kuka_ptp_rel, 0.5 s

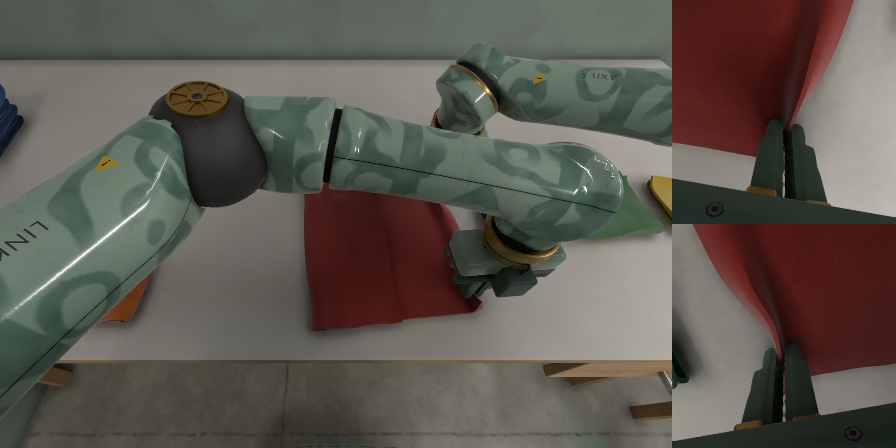R joints 104 36 -99 96 -129 90 31, 586 -171 821, 20 -1 -98, -8 100 -3, 4. L joints 102 -22 -98 76 119 -99 133, 380 -194 821, 1 -1 -100, 8 -100 2, 4. Torso joints 204. Base. Head 0 54. Camera 201 -1 1226, 58 0 -81, 0 -100 0

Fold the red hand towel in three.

R: PTP_REL {A1 8.17, A2 -7.29, A3 -1.99, A4 -1.36, A5 0.26, A6 10.74, A7 0.20}
R: GRIP(2.8)
L: PTP_REL {A1 5.38, A2 9.81, A3 5.77, A4 14.74, A5 1.05, A6 2.51, A7 3.64}
L: GRIP(2.0)
